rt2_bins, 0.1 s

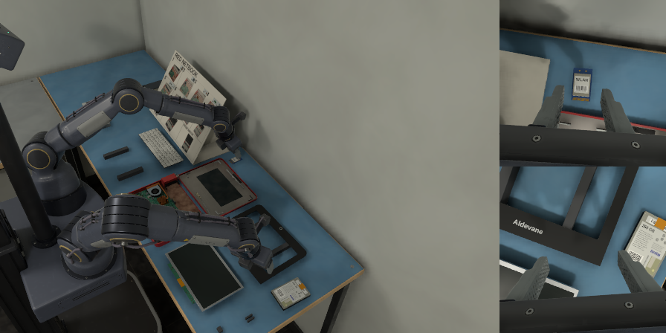R 459 -455 87, 31 10 -94, 46 -88 6, 84. L 691 30 58, 36 12 -92, 9 -99 -9, 44. Base. Camera -8 -1016 1160, 44 58 -68, 83 -56 5

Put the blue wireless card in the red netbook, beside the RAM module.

0 133 117 127 130 128 114 61 128 128 128 128 128 128 153 128 128 128
